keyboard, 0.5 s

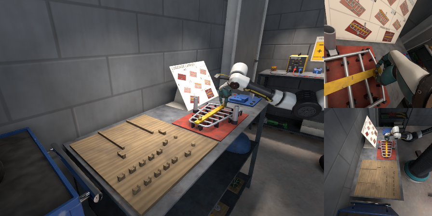R 353 329 930, 0 100 0, -6 0 100, 10, tips 7 29 123, 17 65 125, 7 44 65, -10 42 57, -21 41 52. Base. Camera 393, -1 36 93, 100 2 0

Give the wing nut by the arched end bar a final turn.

> e9 x10
